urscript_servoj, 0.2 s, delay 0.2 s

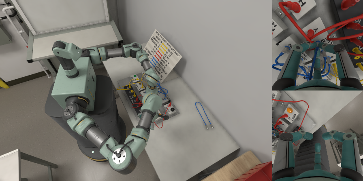R joints 112 49 -99 114 -110 111 -9, 438 -235 206, 0 0 -100, -80 -60 0, 29, tips 0 -23 133, 20 11 132, -19 11 133. L joints 87 16 -94 92 -125 101 -116, 503 19 59, 3 -3 -100, -95 -33 -2, 6, tips 0 11 144, 10 -6 145, -9 -7 143. Torso joints 326. Base. Camera 328 -582 1044, 5 57 -82, 100 -9 0
servoj([1.9469, 0.8487, -1.7277, 1.9829, -1.9265, 1.9347, -0.1544]) # right
rq_move(203) # right
set_thumb([0.000, -0.023, 0.133]) # right
set_index([0.020, 0.011, 0.132]) # right
set_middle([-0.019, 0.011, 0.133]) # right
servoj([1.5247, 0.2793, -1.6376, 1.6096, -2.1870, 1.7553, -2.0166]) # left
rq_move(243) # left
set_thumb([0.000, 0.011, 0.144]) # left
set_index([0.010, -0.006, 0.145]) # left
set_middle([-0.009, -0.007, 0.143]) # left
set_torso([0.326])
set_base([0.000, 0.000, 0.0000])

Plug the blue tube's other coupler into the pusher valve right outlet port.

servoj([1.9483, 0.8483, -1.7273, 1.9830, -1.9259, 1.9359, -0.1545]) # right
set_index([0.019, 0.011, 0.132]) # right
servoj([1.5335, 0.2820, -1.6403, 1.6149, -2.1782, 1.7617, -2.0174]) # left
rq_move(217) # left
set_thumb([0.000, -0.013, 0.129]) # left
set_index([-0.020, 0.011, 0.119]) # left
set_middle([0.018, 0.011, 0.120]) # left
set_base([0.000, 0.000, -0.0003])
